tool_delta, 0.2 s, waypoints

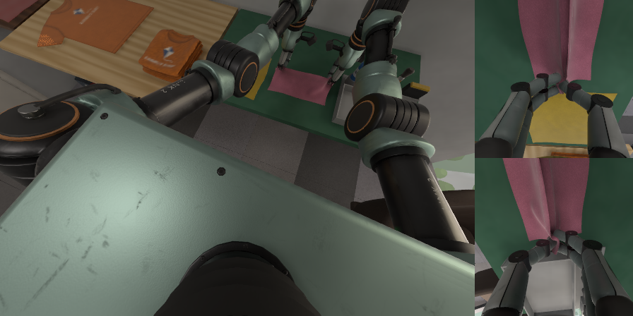R 364 493 481, 2 100 4, 43 -4 90, 0, tips 0 -3 145, 12 8 147, -12 10 146. L 184 494 565, 1 100 4, -42 4 -90, 0, tips 0 16 143, 12 3 143, -12 2 144. Base. Camera 563, 0 95 31, 100 0 0

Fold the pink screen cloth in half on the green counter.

R499506492497501500500t500525484i500478489m500482492 L500494491502501500500t500481491i500512494m500515492 B500500500
